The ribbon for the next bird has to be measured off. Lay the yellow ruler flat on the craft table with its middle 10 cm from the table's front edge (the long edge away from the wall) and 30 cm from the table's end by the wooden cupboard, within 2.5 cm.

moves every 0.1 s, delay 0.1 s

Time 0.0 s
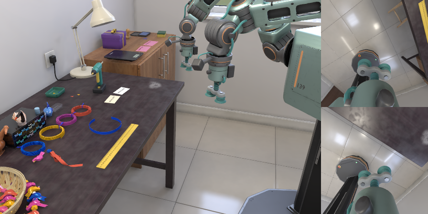C528 R529620573500600500456500590040e572511537 L539597447500600500456500590040e611523428

hold
R495501495500503500500
R488503487500508500500
R479506478500511500500
R471509470500511500500
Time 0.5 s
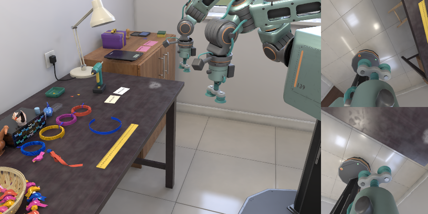C528 R526620569500600500463500593040e571512536 L539597447500600500456500590040e611523428

R466511465500511500500
R465512463500512500500
R465512464500512500500
R466512464500511501500
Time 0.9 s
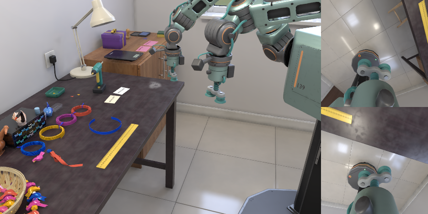C528 R511625554500600501480499598040e564517532 L538597447500600500456500590040e611523428

R466513464499511501500
R465514464499511501500
R466515465500511500500
R466516465500512500500
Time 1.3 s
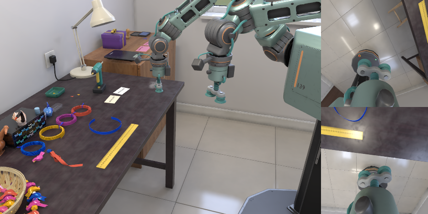C528 R496631538500600500497500600040e556525530 L539597447500600500456500590040e611523428

R466517465500512501500
R467518466500511501500
R467520466499511501500
R467522467499511501500
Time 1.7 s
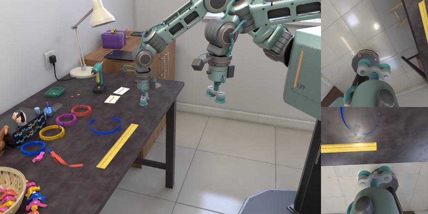C528 R483637525501600501512499599040e547537527 L538597447500600500456500590040e611523428

R468525468500511501500
R470527469500511501500
R474527473500509501500
R479525479
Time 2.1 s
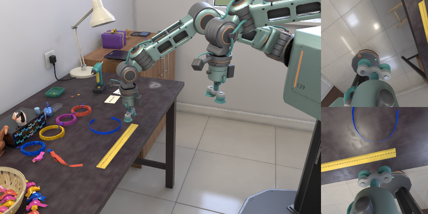C528 R468649510500600500531500595040e538555524 L538597447500600500456500590040e611523428

R486520486
R491516491
R494510495
R498504498
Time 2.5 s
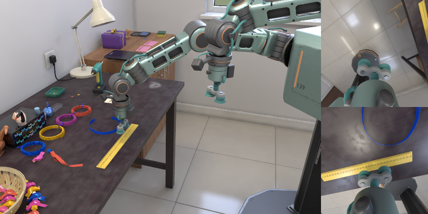C528 R462658504500600500533500595040e534571522 L538597447500600500456500590040e610523428

hold
hold
R500502501
R500513501500500499500
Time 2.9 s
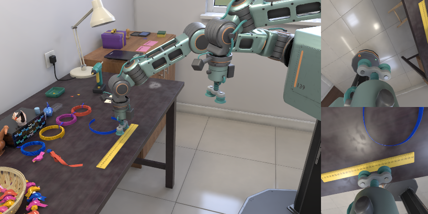C528 R462658503500600500532500595040e534573522 L539597447500600500456500590040e610523428

R501523501
R501523501
R501516501500500500460
R501511500
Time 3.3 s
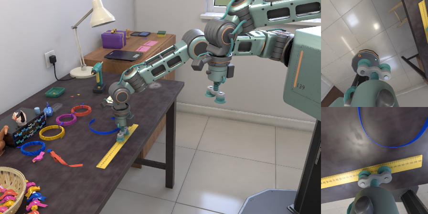C528 R462666504501600500533500595040e533579522 L538597447500600500456500590040e610523428

R500509500
R500506500
hold
hold
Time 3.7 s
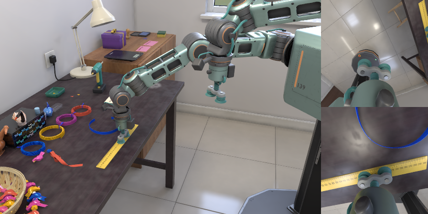C528 R462669504501600500533500595000e533582522 L539597447500600500456500590040e610523428

hold
hold
R500495500
R500487501
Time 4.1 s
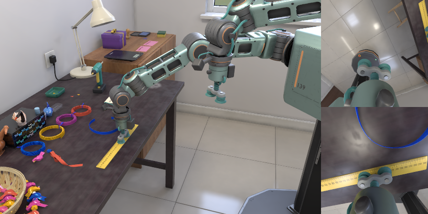C528 R462669504501600500533500595000e533582522 L539597447500600500456500590040e610523428

R501475505
R503470510
R503478508
hold
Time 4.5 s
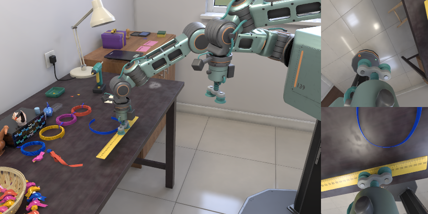C528 R462660506500600500532500595000e534573523 L539597447500600500456500590040e610523428

hold
hold
hold
hold
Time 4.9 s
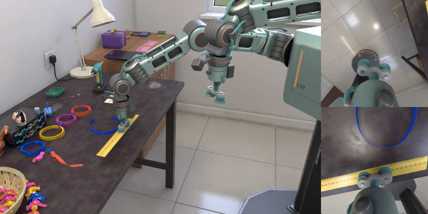C528 R463659507501600500533500595000e534571524 L538597447500600500456500590040e611523428

R504497513
R507495528
R511493540
R514493548
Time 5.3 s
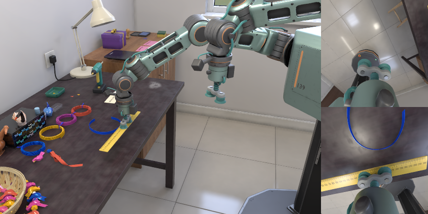C528 R465657515500600500532500595000e534566526 L538597446500600500456500590040e610523428

R515493551500500500500
R515494551
R515495551e504483519
R515496551
